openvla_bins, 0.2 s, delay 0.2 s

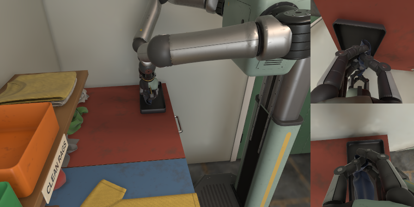R -44 -150 1377, 3 40 92, 100 -10 1, 0, tips 0 -1 141, 23 -4 142, 0 15 148, -23 -3 142. L -30 -43 1214, 2 54 84, -99 11 -4, 0, tips 0 2 142, 23 4 142, 0 -13 148, -23 -2 144. Base. Camera 1511, -3 -84 -54

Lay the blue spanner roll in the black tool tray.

128 132 130 128 128 128 0 128 128 128 128 128 128 128 128 128 128 128 128 129 133 131 128 128 128 0 128 128 128 128 128 128 128 128 128 128 128 128 128 128 128
